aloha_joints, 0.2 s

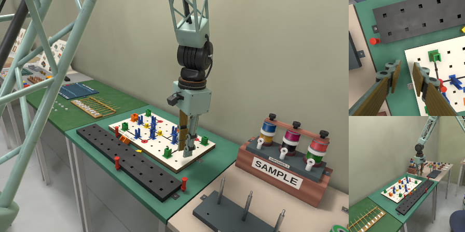R joints -13 29 121 1 28 34, 645 148 86, 2 1 -100, 37 93 2, 31. Torso joints 57. Base. Camera 103 -249 530, 69 58 -43, 67 -74 7
[-0.232, 0.508, 2.118, 0.013, 0.496, 0.600, 0.18, 0.057, 0.000, 0.000, 0.000]

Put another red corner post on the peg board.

[-0.192, 0.468, 2.214, -0.006, 0.459, 0.647, 0.18, 0.057, 0.000, 0.000, 0.000]
